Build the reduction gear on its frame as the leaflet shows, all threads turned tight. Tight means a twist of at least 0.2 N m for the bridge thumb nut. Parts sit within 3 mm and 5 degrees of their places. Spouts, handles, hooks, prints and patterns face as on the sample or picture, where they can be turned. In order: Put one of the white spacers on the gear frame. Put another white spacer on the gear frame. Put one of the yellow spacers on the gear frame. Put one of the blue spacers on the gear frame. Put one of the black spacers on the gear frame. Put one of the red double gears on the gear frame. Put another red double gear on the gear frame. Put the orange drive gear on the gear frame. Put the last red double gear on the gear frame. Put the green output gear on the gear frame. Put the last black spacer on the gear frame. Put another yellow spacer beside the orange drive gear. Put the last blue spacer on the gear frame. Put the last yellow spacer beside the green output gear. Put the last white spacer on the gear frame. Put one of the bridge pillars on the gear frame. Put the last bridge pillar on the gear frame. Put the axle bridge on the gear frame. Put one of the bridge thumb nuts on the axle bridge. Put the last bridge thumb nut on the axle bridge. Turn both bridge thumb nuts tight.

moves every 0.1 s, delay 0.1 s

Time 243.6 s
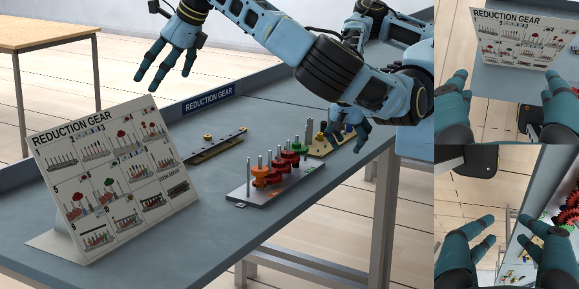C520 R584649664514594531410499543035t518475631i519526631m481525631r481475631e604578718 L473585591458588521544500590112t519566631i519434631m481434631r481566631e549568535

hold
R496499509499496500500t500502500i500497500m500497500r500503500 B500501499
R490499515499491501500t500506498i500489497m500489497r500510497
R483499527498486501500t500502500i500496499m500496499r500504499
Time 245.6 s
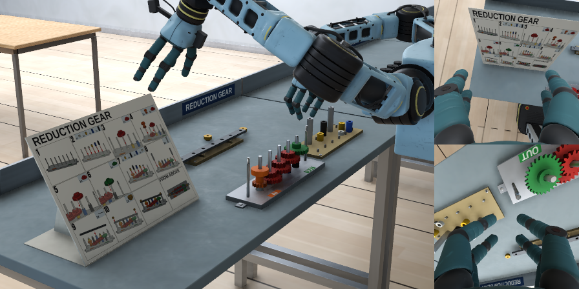C520 R562647732491599513417499445029t518478631i519523631m481523631r481477631e641585744 L473584592458588521544500590112t519566631i519434631m481434631r481566631e548569535

R508498543498480498500
R511498547498479498500
R514498548498478498500
R516499547498478497500
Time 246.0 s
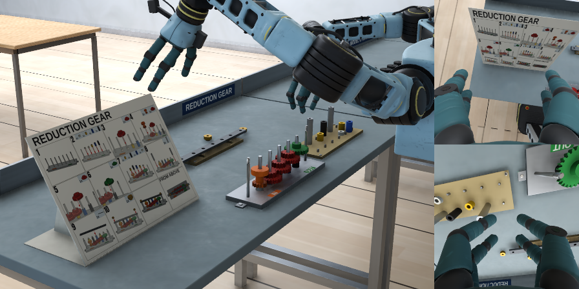C520 R565647747491599507432499426029t518478631i519523631m481523631r481477631e646586746 L473584592458588521544500590112t519566631i519434631m481434631r481566631e548569535

R518499545498478497500
R520499544499478497500
R522499542499478497500e504501501
R523502541500478497500e502501501
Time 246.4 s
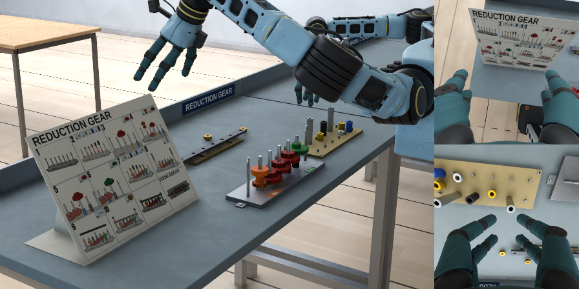C520 R571647763493600502455499411029t518478631i519523631m481523631r481477631e649589746 L473584592458588521544500590112t519566631i519434631m481434631r481566631e548569535

R524507537500479497500e502503501
R521514531500481497500e499506501
R518520524500483497500
R512524515500485497500
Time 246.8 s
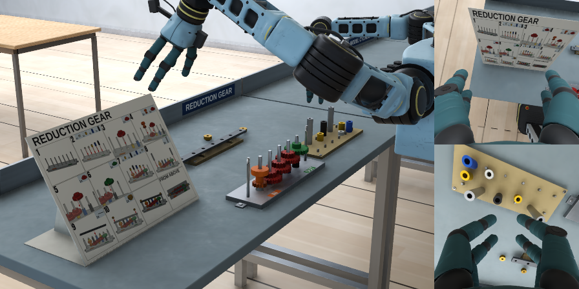C520 R579650776497600499478499402029t518478631i519523631m481523631r481477631e651590747 L473584592458588521544500590112t519566631i519434631m481434631r481566631e548569535

R507525507501488498500
R504517502501492499500
R502508500
hold
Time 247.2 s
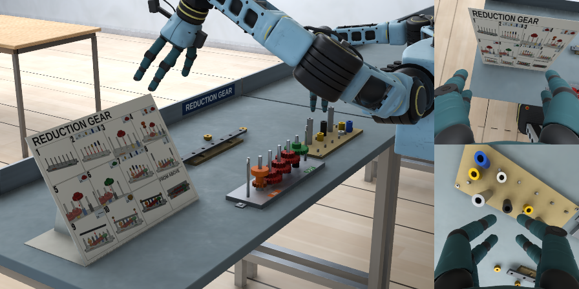C520 R581658779499600500492499400029t518478631i519523631m481523631r481477631e650593747 L473584592458588521544500590112t519566631i519434631m481434631r481566631e548569535

hold
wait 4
R500499498
hold
hold
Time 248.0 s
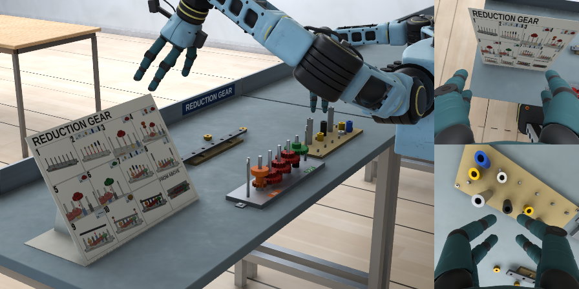C520 R581658779499600500492500400029t518478631i519523631m481523631r481477631e650593747 L473584592458588521544500590112t519566631i519434631m481434631r481566631e548569535

hold
hold
R502510499500500499500
R502520499
R502528499
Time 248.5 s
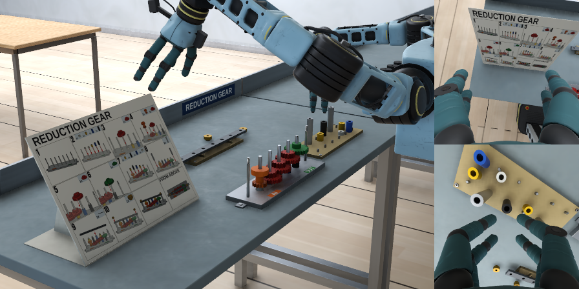C520 R581659779500600500492500400029t518478631i519523631m481523631r481477631e650593747 L473584592458588521544500590112t519566631i519434631m481434631r481566631e548569535

R502530499
R502526500
R502519500
R501511500
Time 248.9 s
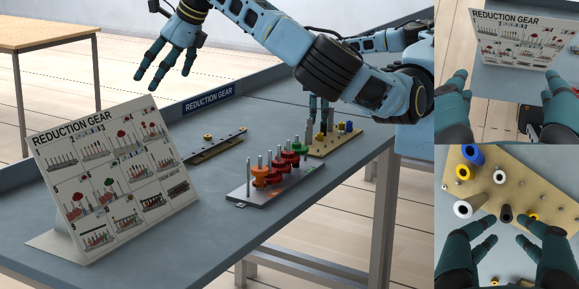C520 R581669779501600499493500400029t518478631i519523631m481523631r481477631e649597747 L473584592458588521544500590112t519566631i519434631m481434631r481566631e548569535

R501504499
hold
hold
hold
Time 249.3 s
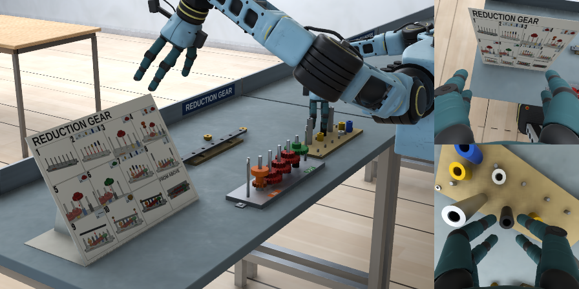C520 R581672779500600500493500400029t518478631i519523631m481523631r481477631e648598747 L473584592458588521544500590112t519566631i519434631m481434631r481566631e548569535

R500500499t500510501i500489500m500490501r500505500
R500502499
Rt500505500i500494500m500495500r500505500
Ri500499500m500495500r500505500
Rr500505500
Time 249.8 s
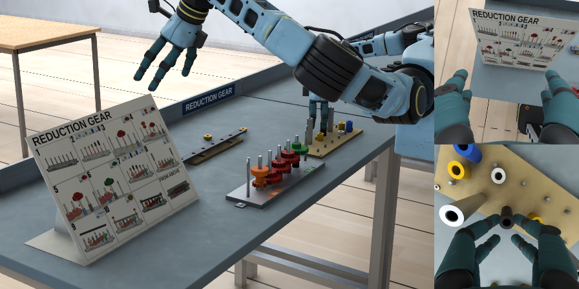C520 R581672779500600500493500400017t518484632i519517632m481515631r481482631e648598747 L473584592458588521544500590112t519566631i519434631m481434631r481566631e548569535

Rt500503499i500496498m500498499r500501499
Rt500508497i500488495m500491496r500508496
Rt500514495i500480491m500484492r500516493
Rt500516493i500475489m500480490r500520491
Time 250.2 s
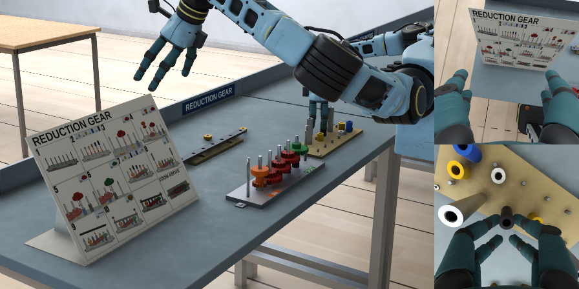C520 R581672779500600500493500400015t518485631i519516631m481509629r481488629e648598747 L473584592458588521544500590112t519566631i519434631m481434631r481566631e548569535

R501497499i500476489m500486492r500514493
R501487499m500488494
R501476499e501488500 Le500499501
R501466499
